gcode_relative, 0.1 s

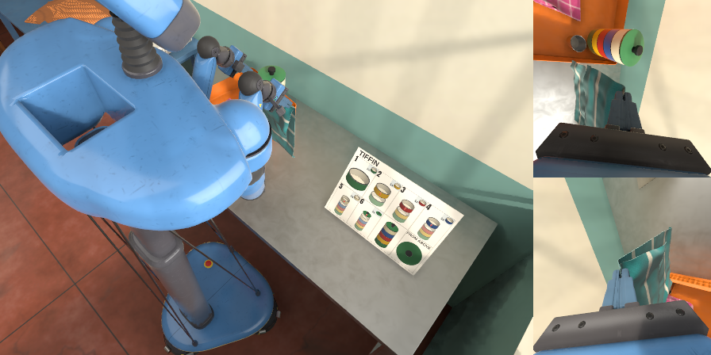R 500 3 416, 67 -10 -74, -73 11 -68, 3. L 530 227 419, 67 -10 -73, 73 -10 68, 2. Base. Camera -238 -600 1298, 42 40 -81, 69 -73 -1

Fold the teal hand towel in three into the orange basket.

T1 G91 G1 X0.0 Y0.0 Z0.0 A0.0 B0.0 C0.0 S4.2
T2 G91 G1 X0.0 Y0.0 Z0.0 A0.0 B0.0 C0.0 S5.3
M100 (base) -0.2 4.5 0.0
